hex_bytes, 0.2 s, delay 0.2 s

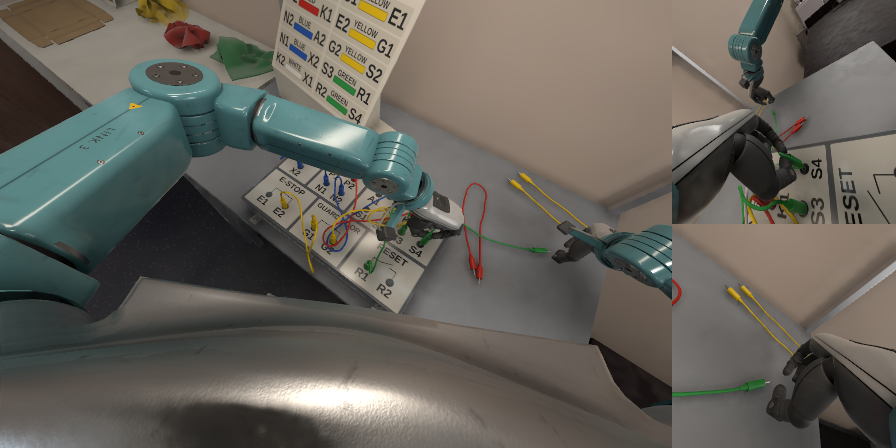R 524 496 173, 0 100 0, 81 0 59, 9, tips 18 30 106, 18 64 108, 7 43 74. L 193 433 184, 7 100 -3, -99 7 9, 0, tips 17 -39 106, 18 -57 108, 6 -45 63. Base. Camera 1353, 0 90 44, 100 0 0

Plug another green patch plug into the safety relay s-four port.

800800800800800800E8180080080080080080080080080080080281A800800800FFF800800800800800800800800800800800800
